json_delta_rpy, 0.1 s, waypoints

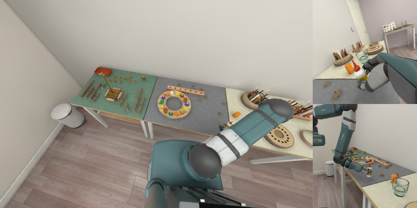R 351 -359 73, 85 -24 -47, -24 -97 7, 26, tips 15 24 124, 24 65 125, 6 65 126. Base. Camera 9 178 873, 53 4 -85, 7 -100 0

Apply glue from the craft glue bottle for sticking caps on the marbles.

{"arm": {"position": {"x": -9.0, "y": -9.7, "z": -8.4}, "rotation": {"roll": 2.5, "pitch": -3.9, "yaw": -3.3}, "grip": 0.12, "thumb": {"thumb_x": 1.0, "thumb_y": 9.0, "thumb_z": -1.6}, "index": {"index_x": -0.4, "index_y": -4.4, "index_z": -1.3}, "middle": {"middle_x": 0.5, "middle_y": -4.1, "middle_z": -2.1}}}
